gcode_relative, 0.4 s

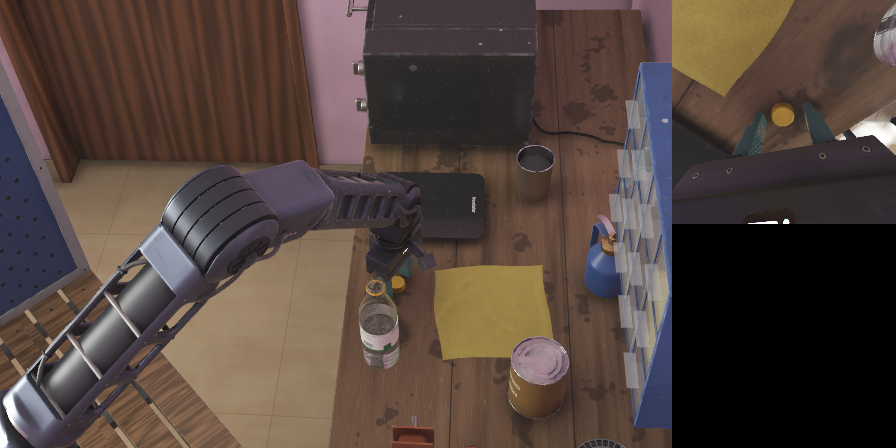R 129 691 17, 0 0 -100, 26 -97 0, 52. Camera 1025 -17 1513, -55 36 -76, 63 77 -8

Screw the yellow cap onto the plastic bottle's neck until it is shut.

G91 G1 X0.0 Y0.1 Z-0.4
